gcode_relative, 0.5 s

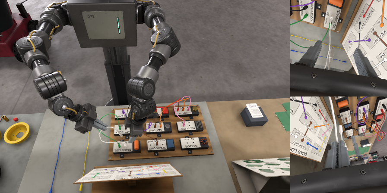R 688 19 349, 3 60 -80, -100 6 0, 2. L 691 129 286, 3 -31 -95, 99 10 0, 70. Base. Camera 1059 180 1032, -61 3 -79, 5 100 0

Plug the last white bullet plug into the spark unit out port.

T1 G91 G1 X0.7 Y0.4 Z0.7 A0.5 B-0.4 C-0.2 S0.0
